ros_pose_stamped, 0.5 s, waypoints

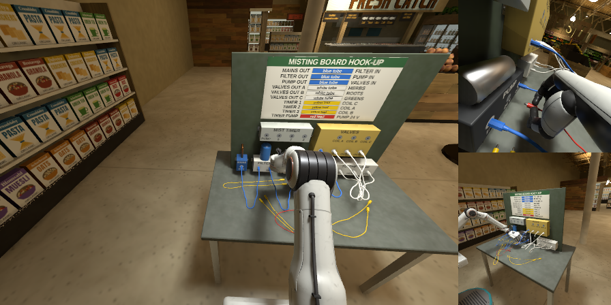R 772 -255 859, 33 -26 -91, -4 -96 26, 0, tips 24 52 155, 27 77 157, 9 65 89, -14 62 79, -31 60 71. Base. Camera 30 159 1584, 80 3 -59, 4 -100 0
pose: {position: {x: 0.7724, y: -0.2548, z: 0.8593}, orientation: {x: 0.977, y: 0.002, z: 0.167, w: 0.133}}
gripper: {position: 0.0000}
thumb: {thumb_x: 0.0241, thumb_y: 0.0522, thumb_z: 0.1549}
index: {index_x: 0.0272, index_y: 0.0769, index_z: 0.1568}
middle: {middle_x: 0.0094, middle_y: 0.0646, middle_z: 0.0891}
ring: {ring_x: -0.0144, ring_y: 0.0616, ring_z: 0.0786}
little: {little_x: -0.0314, little_y: 0.0596, little_z: 0.0714}
base: {forward: 0.0000, left: 0.0000, turn_left: 0.000}

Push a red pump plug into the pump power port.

pose: {position: {x: 0.7856, y: -0.2558, z: 0.8597}, orientation: {x: 0.977, y: 0.015, z: 0.170, w: 0.131}}
gripper: {position: 0.0001}
thumb: {thumb_x: 0.0276, thumb_y: 0.0682, thumb_z: 0.1464}
index: {index_x: 0.0286, index_y: 0.0629, index_z: 0.1493}
middle: {middle_x: 0.0094, middle_y: 0.0646, middle_z: 0.0866}
ring: {ring_x: -0.0145, ring_y: 0.0624, ring_z: 0.0774}
little: {little_x: -0.0308, little_y: 0.0595, little_z: 0.0716}
base: {forward: -0.0001, left: 0.0001, turn_left: 0.000}
